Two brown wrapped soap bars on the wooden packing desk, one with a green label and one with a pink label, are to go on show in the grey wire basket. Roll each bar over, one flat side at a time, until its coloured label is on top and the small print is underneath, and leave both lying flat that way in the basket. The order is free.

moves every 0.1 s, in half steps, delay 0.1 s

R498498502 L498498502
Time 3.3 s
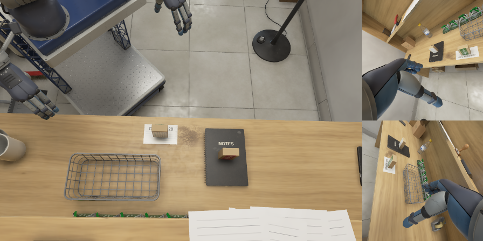C571 R416639312500600500570500428080t513490603i518589604m503590605r489590602e394530380 L498625366500600500430500572081t513510603i518411604m503411605r489410602e441529436

L500502498498498502500
L504508490494494506500
L506514484490490510500
L506518480486488512500
L506518478486488512500
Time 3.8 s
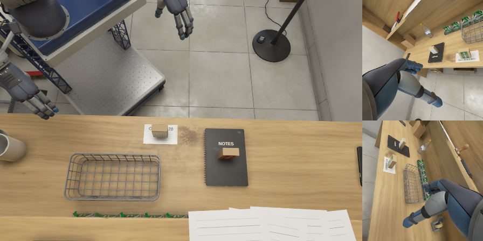C571 R416639312500600500570500428080t513490603i518589604m503590605r489590602e394530380 L499628363494600495426500568081t513510603i518411604m503411605r489410602e444529433

L506516480488490510500
L506514486490494508500
L504510490490494506500
L504510492490494506500e534504504
L504510492492494506500e542506508
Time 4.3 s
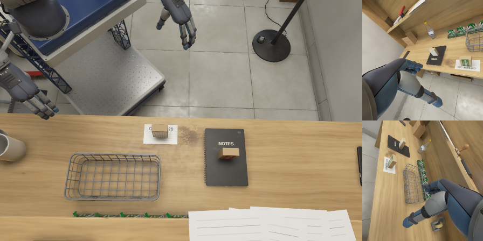C571 R416639312500600500570500428080t513490603i518589604m503590605r489590602e394530380 L501632358488598485421500561081t513510603i518411604m503411605r489410602e451530429

L504510488490494508500e550508512
L506516480486490510500e576516520
L510524470480484514500
L512528466474480514500
L510530464474480514500
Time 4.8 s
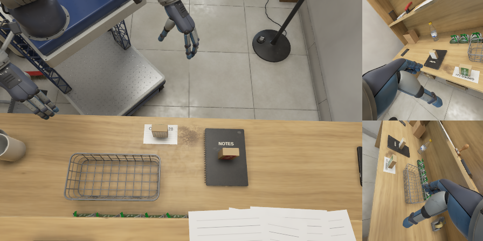C571 R416639312500600500570500428080t513490603i518589604m503590605r489590602e394530381 L503637351481593470415499553081t513510603i518411604m503411605r489410602e469534432

L510532464474480514500
L508534464472480512500
L506536466472480512500
L500540468472482510500
L494544468472482508500
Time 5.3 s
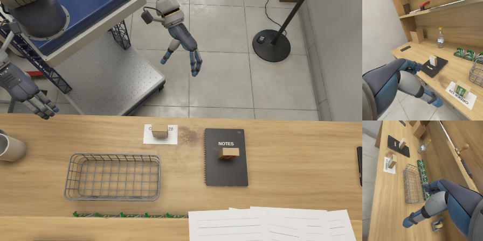C571 R416639312500600500570500428080t513490603i518589604m503590605r489590602e394530381 L506647341478580444407500536081t513510603i518411604m503410605r489410602e501552436

L490550468472480508500e590620471
L484556468472480508500e580630460
L478560470472480506500
L470566472470480506500
L462570472470480504500
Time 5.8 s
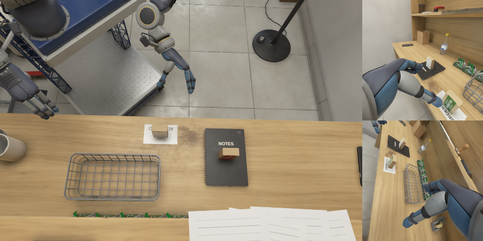C571 R416639312500600500570500428080t513490603i518589604m503590605r489590602e394530381 L502661331486560422402500518081t513510603i518411604m503410605r489410602e524585426

L456574474472482502500e512648422
L454574476474482502500e496644424
L460562482480486502500e484616440
L468546490486490500500
L480524496492494500500
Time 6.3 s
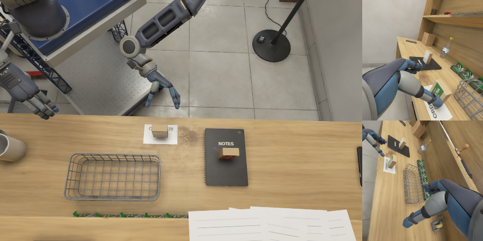C571 R416639312500600500570500428080t513490603i518589604m503590605r489590602e394530381 L492679324498541409400500503081t513510603i518411604m503410605r489410602e526622407

L492508498
hold
L500498502
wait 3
L498496502
hold
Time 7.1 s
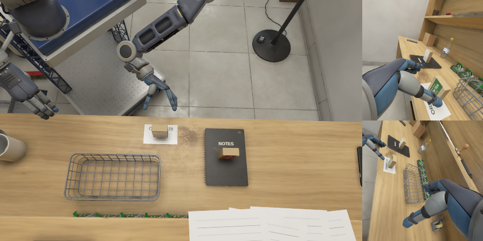C571 R416639312500600500570500428080t513490603i518589604m503590605r489590602e394530381 L490682323499538408400500501081t513510603i518411604m503410605r489410602e525628404

hold
L500498502
hold
Li501500500r500513501
Li502500500m501500500r500537494
Lm502500500r502553471
Lr502542456
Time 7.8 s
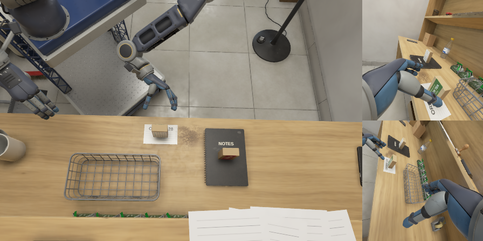C571 R416639312500600500570500428080t513490603i518589604m503590605r489590602e394530381 L490681324499539408400500501081t513510603i519411604m504410605r489425603e525627404

hold
hold
Lr500501494
Lt500497501i500504501m500504500r500500496
L498508492t500493502i500506502
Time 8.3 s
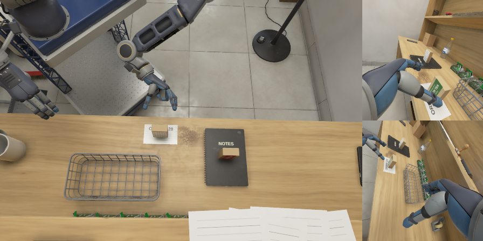C571 R416639312500600500570500428080t513490603i518589604m503590605r489590602e394530381 L490681324499539408400500501081t513511603i520411604m505411605r491467559e525627404

L498520480t500498501i500503501m500502500
L498530468t500492502i500505501m500505500r500500498
L498536460t500501500i500499500m500501500r500500499
L496538460
L498534466t500503499
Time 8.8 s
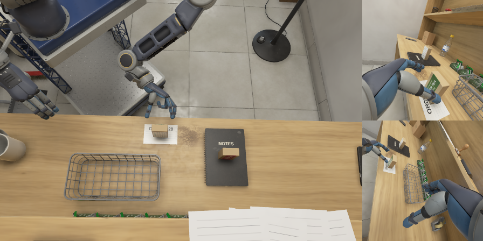C571 R416639312500600500570500428080t513490603i518589604m503590605r489590602e394530381 L490688317499538408400500501075t513504605i520417606m505416605r491467555e522632399

L498528472
L498520476
L498516482
L498510488
L500504494
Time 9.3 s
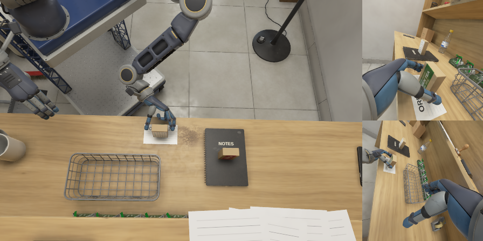C571 R416639312500600500570500428080t513490603i518589604m503590605r489590602e394530381 L490696309499538408400500501080t513507604i520414606m505415605r491467555e518637394

hold
hold
L498498502498500498500t500496500i500501500m500504500
Lt500494500i500503500m500505500
Lt500494500m500505500
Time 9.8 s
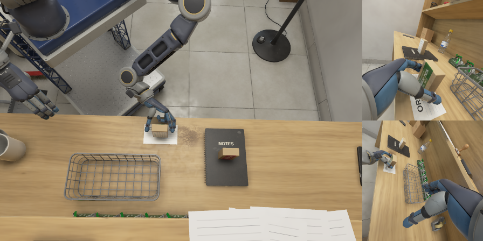C571 R416639312500600500570500428080t513490603i518589604m503590605r489590602e394530381 L489696308499538407400501501076t513505604i520415606m505417605r491467555e518638393

Lt500495500i500503500m500505500
Lt500494500i500504500m500505500
Lt500494500m500505500
Lt500494500i500503500m500505500
Lt500495500i500503500m500505500
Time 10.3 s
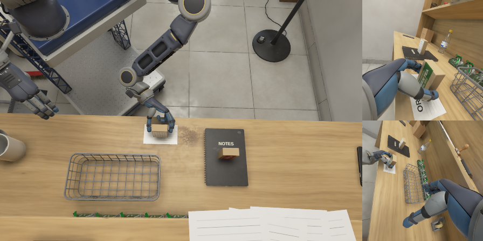C571 R416639312500600500570500428080t513490603i518589604m503590605r489590602e394530381 L490696308499538407400501501061t513496604i520421606m505425605r491467555e518638393

Lt500495500i500503500m500505500
Lt500495500i500503500m500499500
Lt499500500i500503500m500499500
Li500503500
Li500503500
Lt500501500i500503500
Lt500496500i501500500m500502500
Lt501483499i500506500m500508499r500499499
Lt502472495i499512499m500513498r500500497
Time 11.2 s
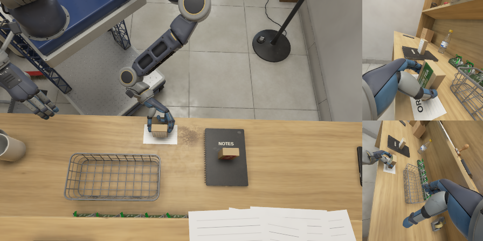C571 R416639312500600500570500428080t513490603i518589604m503590605r489590602e394530381 L490696308499538407400501501053t512492604i520427606m505427605r491467555e518638393

Lt502469493i499515499m500515497
Lt502469492i499517498m500517496r500500498
Lm500518496r500500498
Li499517498r500500498
L500492502r500500498
L500484502
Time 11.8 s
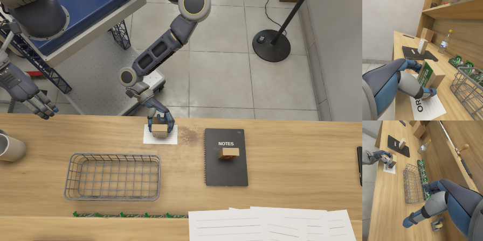C571 R416639312500600500570500428080t513490603i518589604m503590605r489590602e394530381 L490696308499538407400500501049t512490605i520428605m506428605r491466551e518638393

L498476498504502500500t503468491r500499498
L498472496506506500500
L498472496510510500500
L496472494512514500500r500499498e510460508
L494474490516516498500e508456506
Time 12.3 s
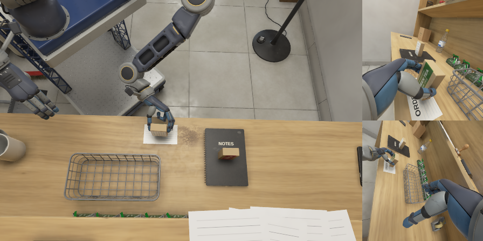C571 R416639312500600500570500428080t513490603i518589604m503590605r489590602e394530381 L489690307494543410400500506049t512489604i520428605m506428605r491465549e519631394

L496476488518518496500
L496474486520520496500
L494474486524522496500
L492474484524526494500t504468492r500499500
L494474484524526492500
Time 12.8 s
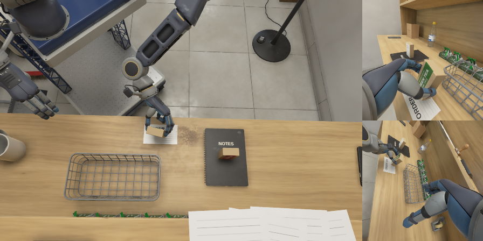C571 R416639312500600500570500428080t513490603i518589604m503590605r489590602e394530380 L487685303480560422403501525049t512489604i520428605m506428605r491465547e520616394

L494474484524526492500
L492476482524526490500
L492476482524526488500
L492474482524526488500
L492474482522524486500e464438482
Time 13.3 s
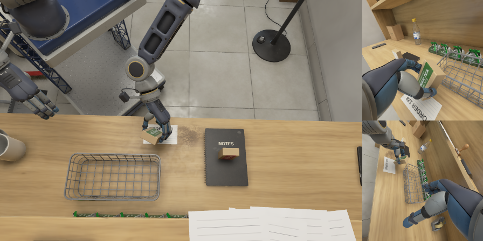C571 R416639312500600500570500428080t513490603i518589604m503590605r489590602e394530380 L485679299470578445413501549049t513490605i520428605m506428605r491464547e515596391

L492476484522524486500
L492476484522526484500
L492474482520526482500
L490476482518526482500
L490476482518526482500
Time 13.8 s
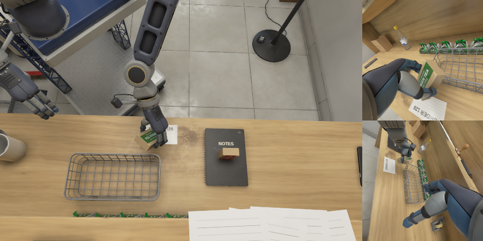C571 R416639312500600500570500428080t513490603i518589604m503590605r489590602e394530380 L483674295472591469427501568049t513490605i520428605m506428605r491464547e502579385

L490476482518524482500
L488478482516524480500
L488482480514526478500
L488484478514526478500e440484474
L484488476514526478500e452496474
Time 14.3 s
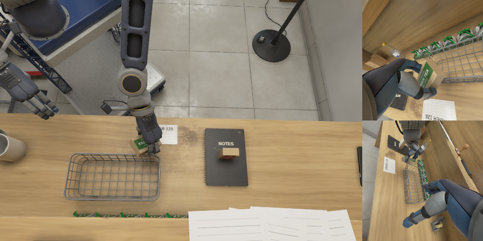C571 R416639312500600500570500428080t513490603i518589604m503590605r489590602e394530380 L481669290485598489446501584049t513490605i520428605m506428605r491464547e484568377

L482494474512526476500
L482498472510526476500
L482504472510524476500
L480508468510524474500
L476510464508526474500
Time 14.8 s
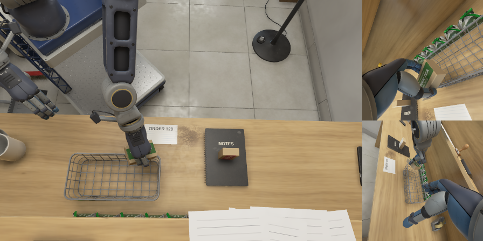C571 R416639312500600500570500428080t513490603i518589604m503590605r489590602e394530380 L477669282506600501467500595049t513490605i520428605m506428605r491464547e475570370

L476516462506526474500
L476520462504526474500
L476522460502526476500
L476524460502524476500
L480522466500520480500
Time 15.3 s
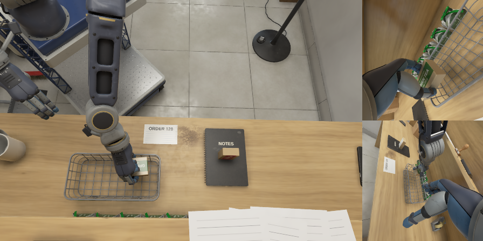C571 R416639312500600500570500428080t513490603i518589604m503590605r489590602e394530381 L471675271530595502492500600049t513490605i520428605m506428605r491464547e468579361

L484516476500514484500
L492506488500508490500
L496500496
L500498500
hold
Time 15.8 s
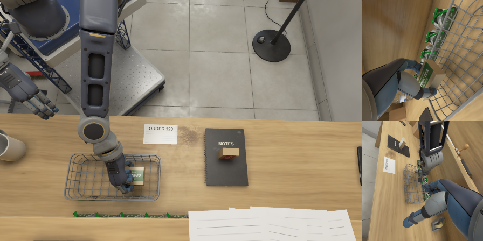C571 R416639312500600500570500428080t513490603i518589604m503590605r489590602e394530381 L469678266539592500501500600049t513490605i520428605m506428605r491464547e464586357

hold
L500512502
L500530502500500502500
L502548502
L502560502500502502500
L500560502
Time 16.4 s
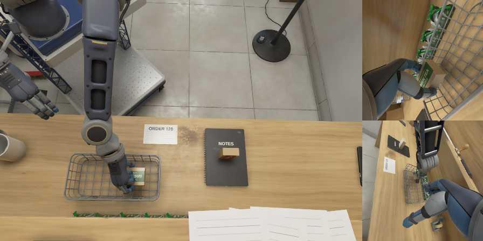C571 R416639312500600500570500428080t513490603i518589604m503590605r489590602e394530380 L469685266538592500501500600049t513490605i520428605m506428605r491464547e464590355

L500554502
L500544502
L500534502
L500524502
L500518502
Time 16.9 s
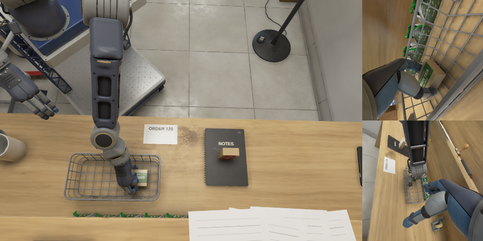C571 R416639312500600500570500428080t513490603i518589604m503590605r489590602e394530381 L470699266538593499502500600049t513490605i520428605m506428605r491464547e463600352

L500508502
hold
L500500502500500502500
hold
hold
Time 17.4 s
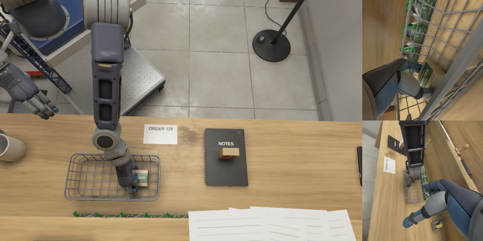C571 R416639312500600500570500428080t513490603i518589604m503590605r489590602e394530380 L470701266537593499502500600049t513490605i520428605m506428605r491464547e463602352

Lt503472494i499514499m499514498
Lt501488499i499506500m499506500
Lt500501500i500499500m500499500
Lt500503500i500497500m501497500
Lt500504500i500495500m501495500
L500500502t500514499i500490500m500488500r500501503
R500498502 Lt500512500i500491500m499490500r500501504
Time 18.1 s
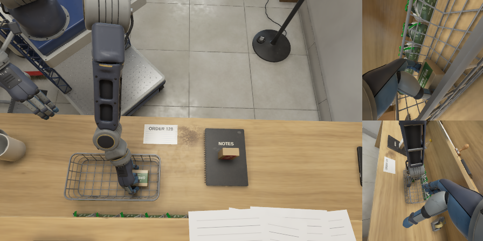C571 R416639312500600500570500428080t513490603i518589604m503590605r489590602e394530380 L470702266537593499502500600057t513494605i520424606m506424605r491464547e463602352

Lt500507500i500497500m499497500r500501504
Lr500501504
L498490502t500498500m500503500r500501504
L498480502r500501504
L500470502
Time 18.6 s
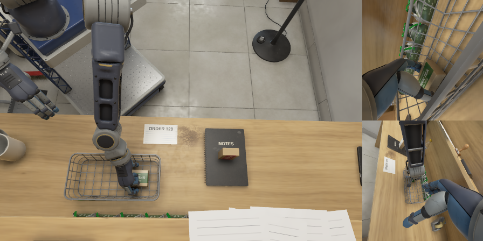C571 R416639312500600500570500428080t513490603i518589604m503590605r489590602e394530380 L470701266537593499502500600071t513503605i520419606m505419605r491466554e463602352

L502464502
L504454502500496500500
L506446504500492502500
L514444506500486506500
L522450510500480510500
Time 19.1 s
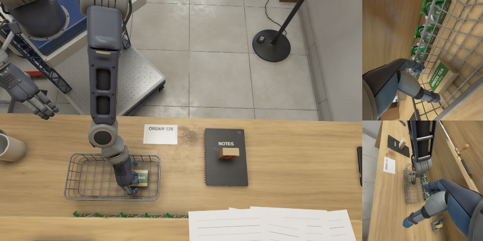C571 R416639312500600500570500428080t513490603i518589604m503590605r489590602e394530380 L471689266536593501498500600071t513502605i520419606m505419605r491466555e464594354

L528460510498474512500
L534466510498470512500
L534470512498468512500
L536474514496466512500
L538478514494466512500
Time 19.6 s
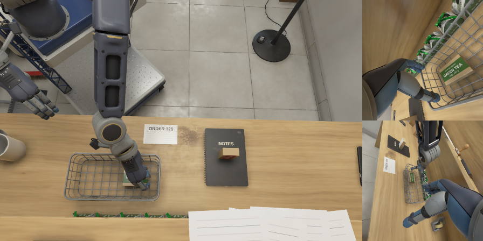C571 R416639312500600500570500428080t513490603i518589604m503590605r489590602e394530380 L479680269524597507471500596071t513502605i520419606m505419605r491466555e468588358

L540480514494466512500
L544482514494468512500
L544484514494468512500
L550486516492466512500
L552488518492466510500
